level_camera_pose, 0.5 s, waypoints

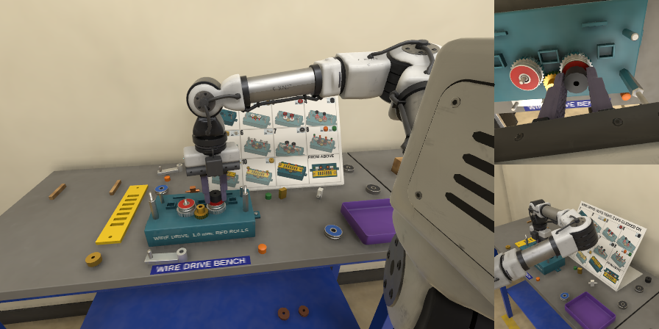R -77 324 452, 0 100 -1, 97 0 25, 26. Base. Camera 412, -1 47 88, 100 1 0
R481581363500600499597500525026 B500500500

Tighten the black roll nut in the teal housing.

R480581364500600500567500426000
